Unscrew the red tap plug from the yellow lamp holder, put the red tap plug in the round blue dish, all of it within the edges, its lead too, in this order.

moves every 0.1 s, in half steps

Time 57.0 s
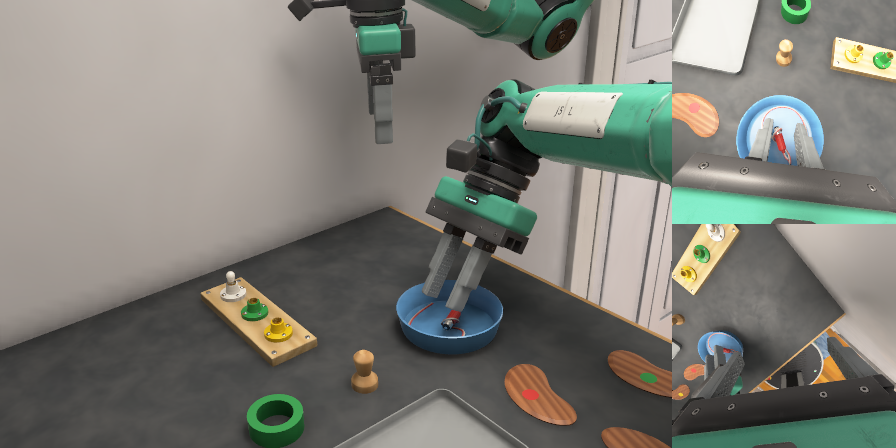C526 R511571462500600500497500600110e576550520 L526606414458585469440500580028e579536347

L506418505518500475512
L508416506519500471500e485462469
L508418506519500471500e484462473
L508426506519500471500e488468477
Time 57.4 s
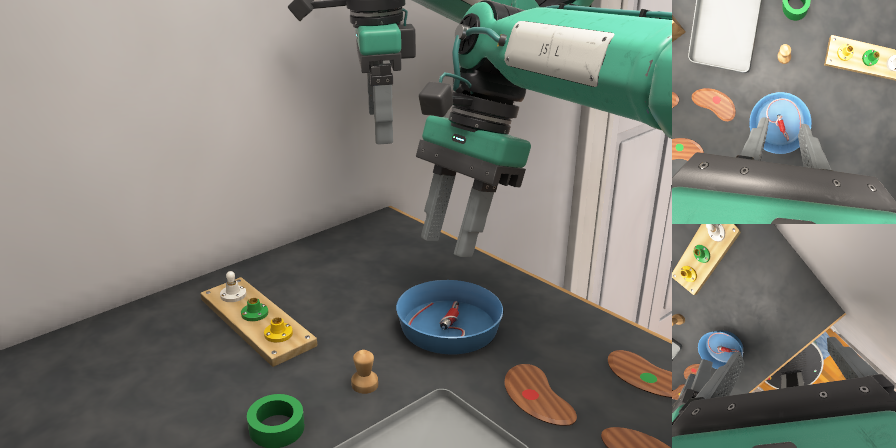C526 R511571462500600500497500600110e577550520 L528589415476595482441500580040e577529341

L506448505516500479500e493480486
L505474504
hold
hold
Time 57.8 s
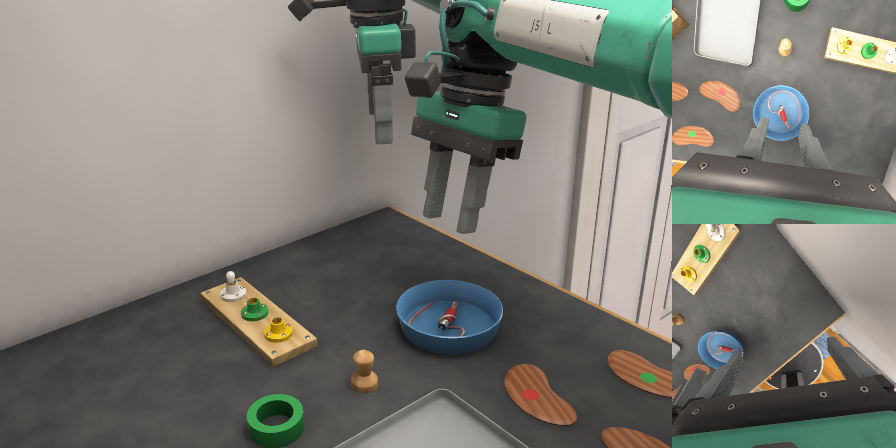C526 R511571462500600500497500600110e577550520 L528585416482598488441500580040e576526338

hold
hold
hold
L503500499
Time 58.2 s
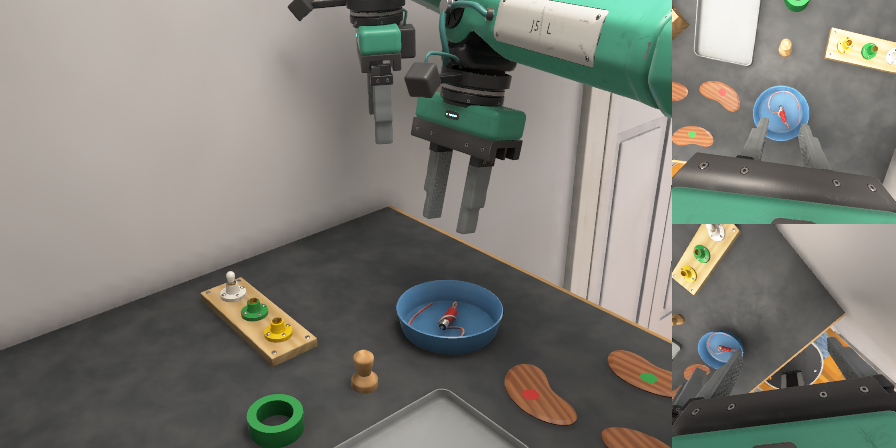C526 R511571462500600500497500600110e576550520 L528585416483598487440500580040e576526338

hold
hold
hold
hold
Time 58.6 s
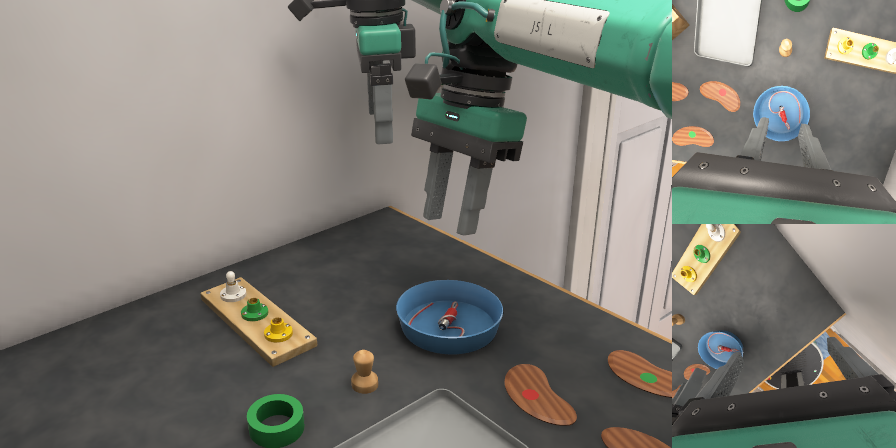C526 R511571462500600500497500600110e576550520 L528585416483598487440500580040e576526338

hold
hold
hold
hold
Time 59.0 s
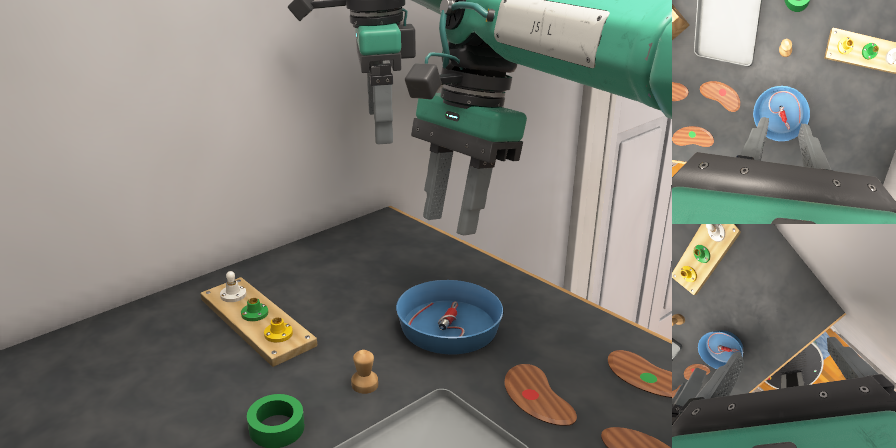C526 R511571462500600500497500600110e576550520 L528585416483598487440500580040e576526338

hold
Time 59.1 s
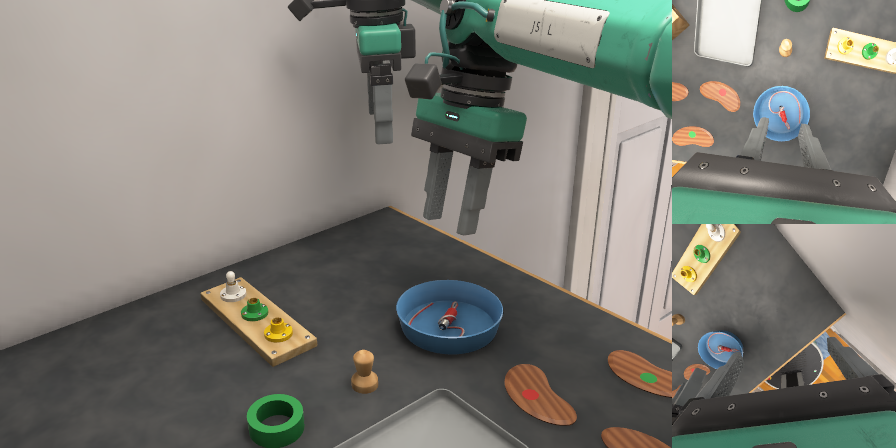C526 R511571462500600500497500600110e576550520 L528585416483598487440500580040e576526338

hold
L502498501
done
